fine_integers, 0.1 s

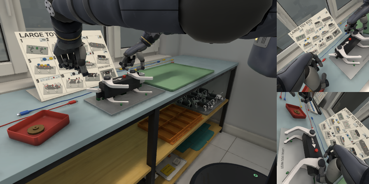R 587 -65 818, 0 0 -100, 94 34 0, 21, tips 17 22 107, 17 72 108, 6 44 73, -10 41 64, -22 40 57. L 652 226 871, -11 -13 -99, -76 65 0, 12, tips 18 -28 107, 18 -66 108, 7 -43 74, -10 -40 66, -21 -39 60. Base. Camera 337 670 1024, 27 -89 -37, -96 -29 2
58662,-6489,81758,18046,25660,24,2090,1652,2171,10668,1666,7159,10774,610,4364,7341,-1008,4103,6401,-2213,3984,5723,65156,22567,87105,12470,-27162,1097,1177,1776,-2781,10675,1767,-6582,10818,653,-4333,7443,-986,-3981,6596,-2098,-3896,5951,0,0,0

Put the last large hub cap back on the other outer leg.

58461,-6636,84241,18045,25656,23,2186,1651,2028,10667,1668,7350,10777,611,4364,7396,-1020,4120,6531,-2114,3999,5835,65148,22577,87106,12472,-27163,1098,1185,1771,-2824,10681,1724,-6620,10808,654,-4337,7456,-991,-3989,6574,-2107,-3920,5866,0,-5,2
